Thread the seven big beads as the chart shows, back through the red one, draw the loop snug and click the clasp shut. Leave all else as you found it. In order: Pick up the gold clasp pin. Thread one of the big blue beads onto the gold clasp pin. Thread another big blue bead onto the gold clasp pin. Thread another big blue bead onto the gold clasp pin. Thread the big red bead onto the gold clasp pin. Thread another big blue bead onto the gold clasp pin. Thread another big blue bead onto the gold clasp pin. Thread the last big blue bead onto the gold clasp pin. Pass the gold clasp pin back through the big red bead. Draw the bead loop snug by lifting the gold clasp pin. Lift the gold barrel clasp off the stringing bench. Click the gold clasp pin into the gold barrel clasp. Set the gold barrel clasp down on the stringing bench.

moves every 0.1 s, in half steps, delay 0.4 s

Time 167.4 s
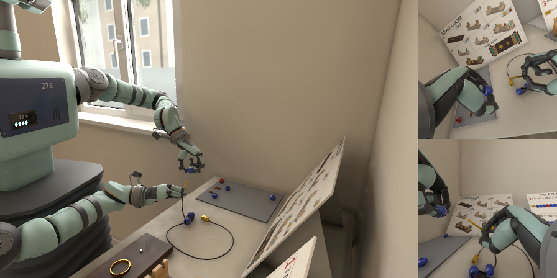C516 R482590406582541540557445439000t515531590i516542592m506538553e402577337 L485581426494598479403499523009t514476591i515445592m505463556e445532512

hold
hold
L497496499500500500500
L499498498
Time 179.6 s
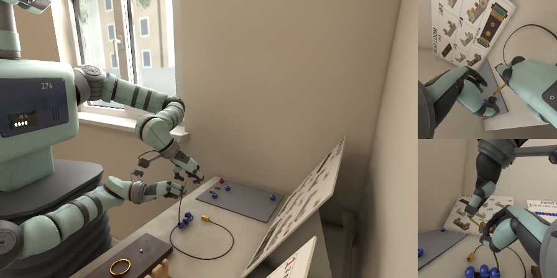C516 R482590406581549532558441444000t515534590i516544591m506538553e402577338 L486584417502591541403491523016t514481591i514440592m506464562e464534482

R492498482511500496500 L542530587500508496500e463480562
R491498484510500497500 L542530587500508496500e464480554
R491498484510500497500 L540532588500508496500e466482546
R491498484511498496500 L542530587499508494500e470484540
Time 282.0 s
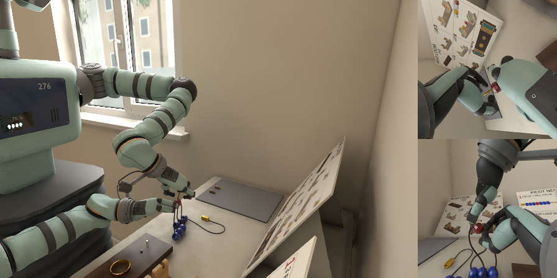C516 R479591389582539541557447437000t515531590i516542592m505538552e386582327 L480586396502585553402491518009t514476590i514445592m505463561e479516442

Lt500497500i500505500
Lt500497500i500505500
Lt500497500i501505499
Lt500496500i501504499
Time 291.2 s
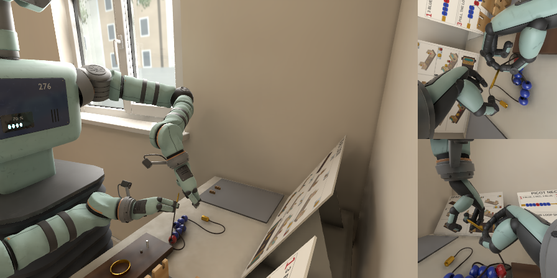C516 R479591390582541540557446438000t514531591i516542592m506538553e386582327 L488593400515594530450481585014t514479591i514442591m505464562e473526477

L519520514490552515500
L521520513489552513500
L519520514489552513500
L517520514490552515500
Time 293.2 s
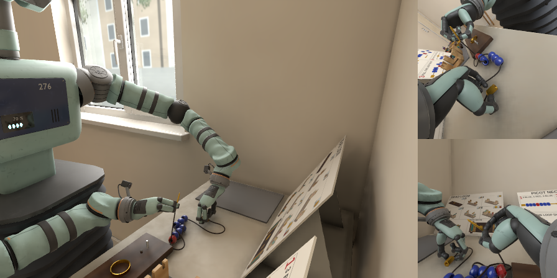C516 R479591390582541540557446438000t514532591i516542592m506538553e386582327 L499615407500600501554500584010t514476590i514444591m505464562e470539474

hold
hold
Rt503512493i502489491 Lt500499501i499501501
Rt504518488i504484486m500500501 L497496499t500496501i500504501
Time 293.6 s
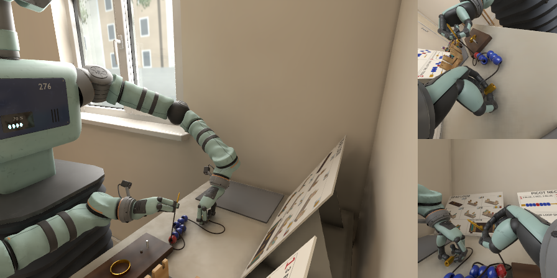C516 R479591390582541540557446438000t514532591i516542592m506538553e386582327 L499615408500600501554499584007t514475590i515446591m505464561e470539474

Rt504520486i504482484 Lt500496500
Rt505521486i505481483 Li500505500
Lt500501499i500502499
Rm500500499 Lt501493496i502509495m500500499
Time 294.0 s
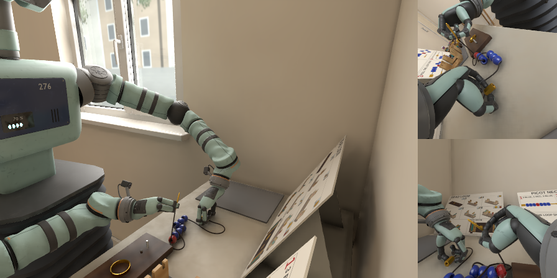C516 R479591390582541540557446438000t515532591i516542592m506538552e386582327 L499615407500600501554500584008t514475591i515445591m505464562e470539474

Lt502485491i503515490m500500497
Lt503481489i504517489
L497494499i502514492m500500497
L497472499t503481490i503515492m500500497e506480503
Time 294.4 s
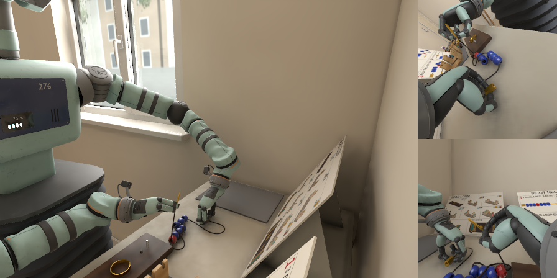C516 R479591390582541540557446438000t515532591i516542592m506538553e386582327 L499615407500600501554499584005t514474590i515449591m505464562e470539474

L497444499t503482490
L498420501i503516491m500500497
L500406504
L501398511498492501500
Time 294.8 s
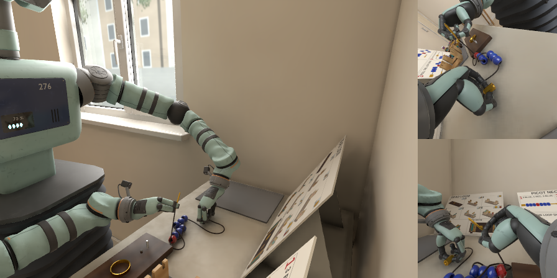C516 R479591390582541540557446438000t515532591i516542592m506538552e386582327 L499614408500600501554500584001t515471589i516452589m505464558e470539474

L503396514497482502500t503482488m500500498
L504398519497478504500e494438538
R497496499 L505400520497478504500e487438539
R496488497498500501500 L505400520496476505500m500499499e484444537
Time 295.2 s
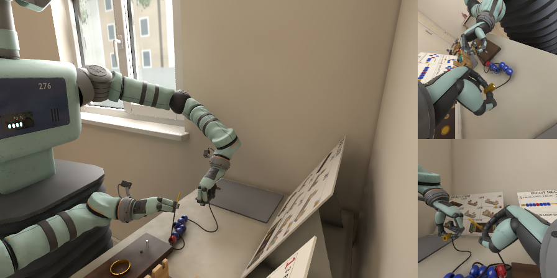C516 R479591390582541540557446438000t515532591i516542592m506538552e386582327 L499596408500600500553499585001t515471590i516452590m505463555e472529479

R496478497497500502500 L505398520496476505500
R495468496494500501500 L505400520497478502500
R494462494492500502500 L505400522497478502500
R493454492490498503500 L505400522497478504500
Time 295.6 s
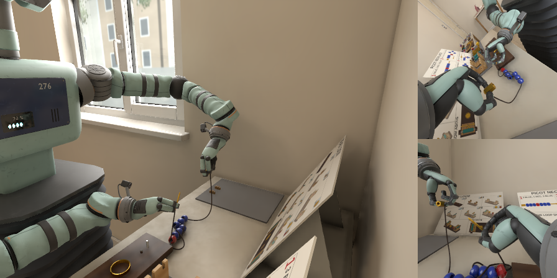C516 R479591390582542540558446438000t515532591i516542592m506538552e386582327 L501572413498600497536503593001t515471589i516452590m505463553e469512491

R490448487489498504500e510494481 L505400520497478504500
R486450478487500505500e506492474 L505400520497478502500
R481456470486500503500 L505400522497478502500
R477466463486498503500 L505400522497478502500
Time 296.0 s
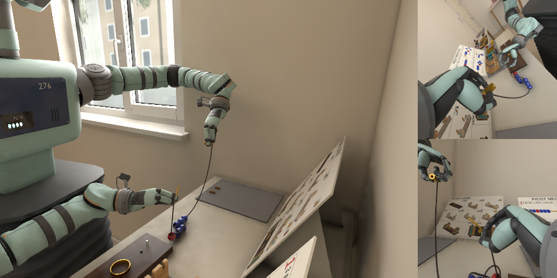C516 R478584389581545538559444441000t515532591i516542592m506538552e386581326 L502553418498600495521506598001t515470590i516451590m505463553e465504496

R474476457487498505500 L505400520495478503500
R473482456487500505500 L505398520497478502500e481462506
R472488454489500504500e484488454 L505400520497478504500
R472492454490500503500e483484452 L505400520497478504500
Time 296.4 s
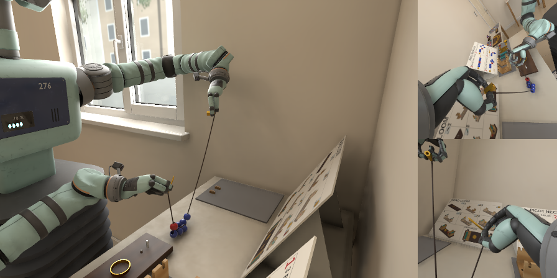C516 R474575383578553533562440449000t515532591i516542592m506538552e386580318 L504529423497600491502509600001t515470590i516451590m505463553e458493502

R475492455489500501500 L505400522497478502500
R475494459490500503500 L505398522497476502500
R478494464490500503500 L503400521497478502500
R482494471492500502500 L502404520497478502500
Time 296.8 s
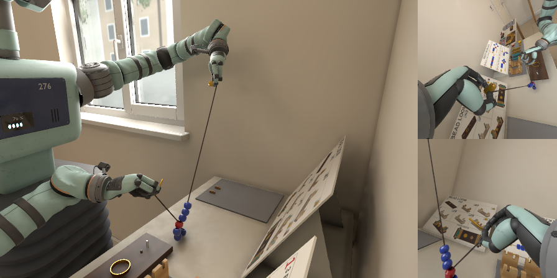C516 R469572373576558529564439454000t515532591i516542592m506538552e382577308 L506507428496599488485511598001t515470590i516451590m505463553e454485503

R485496477494500501500 L504412519498480501500
R489496485 L501442511498488501500
L499476503
R499498498
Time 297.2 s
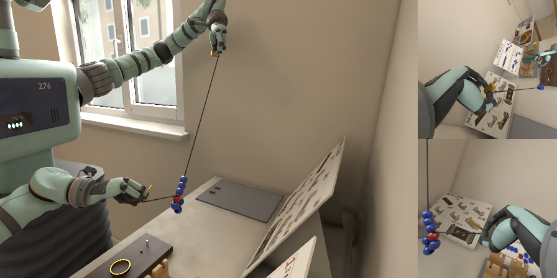C516 R464571365575562525566437459000t515532591i516542592m506538552e377574301 L507486433497599485468514594001t515470590i516451590m505463553e453480502

Rt503521485
hold
hold
hold
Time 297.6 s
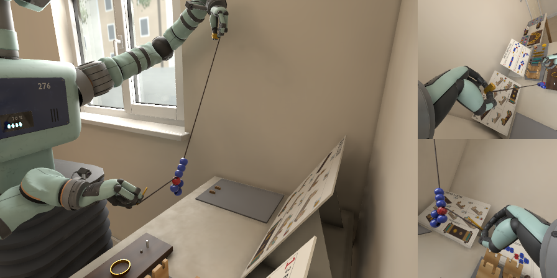C516 R463571363575562524566436460000t515532591i516542592m506538552e376574300 L508479434497599484463514592001t515470590i516451590m505463553e453478500

L498492501
L500490504
L500488504
L500488504502498499500
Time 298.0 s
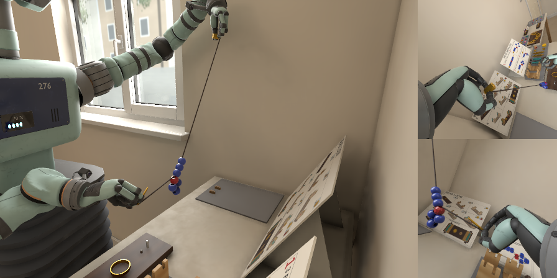C516 R463571363575562524566436460000t515532591i516542592m506538552e376574300 L508479435497599484463514592001t515470590i516451591m505463553e453478500

L500488504
L500490504
L500490504
L500488504
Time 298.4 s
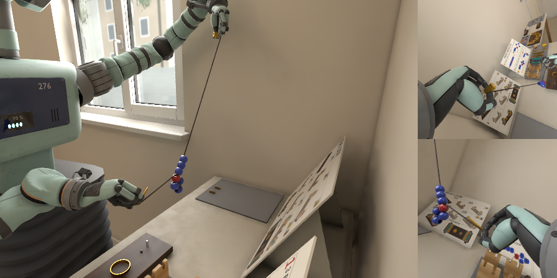C516 R463571363575562524566436460000t515532591i516542592m506538552e376574300 L509478436497599484463514592001t515470590i516451591m505463553e454477500

L500488504
L499488503
L499488503
R496498497500498500500 L500488504
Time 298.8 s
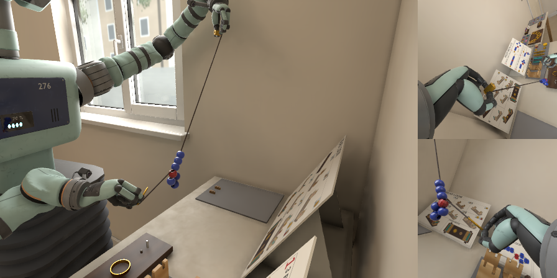C516 R463571363575562524566436460000t515532591i516542592m506538552e376574300 L510476437497599484462514592001t515470590i516451591m505463553e454477499

L500490504
L500490504
hold
hold
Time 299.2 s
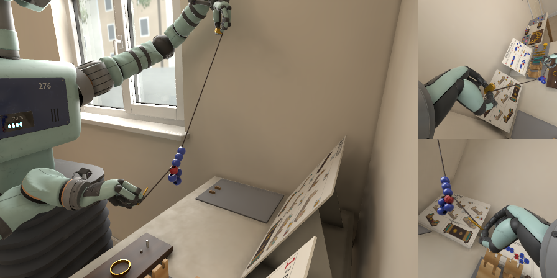C516 R463571363574562524566436460000t515532591i516542592m506538552e376574299 L510474438497599484462514592001t515470590i516451591m505463553e455476498

hold
hold
hold
hold
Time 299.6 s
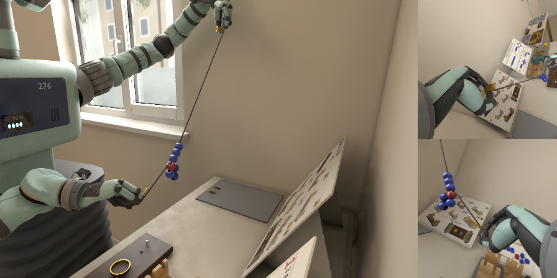C516 R463571363574562524566436461000t515532591i516542592m506538552e376573299 L511474439497599484462514592001t515470590i516451591m505463553e455476498

hold
hold
hold
hold
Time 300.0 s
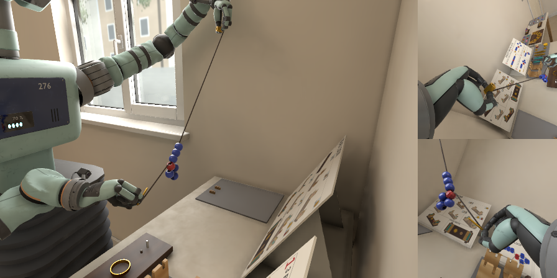C516 R463571363574562524566436461000t515532591i516542592m506538552e376573299 L511474439497599484462514592001t515470590i516451591m505463553e455476498

hold
hold
hold
hold
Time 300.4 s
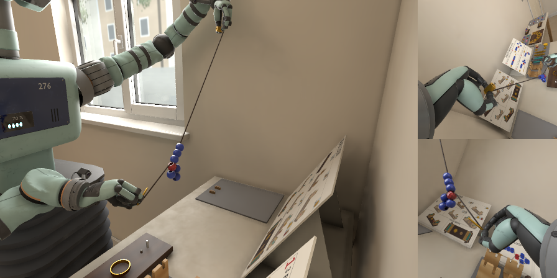C516 R463571363574562524566436461000t515532591i516542592m506538552e376573299 L511474439497599484462514592001t515470590i516451591m505463553e455476498

hold
hold
hold
hold
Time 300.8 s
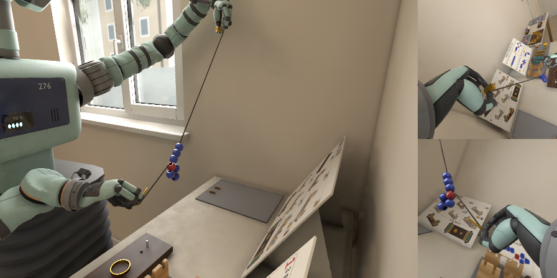C516 R463571363574562524566436461000t515532591i516542592m506538552e376573299 L511474439497599484462514592001t515470590i516451591m505463553e455476498

hold
hold
hold
hold
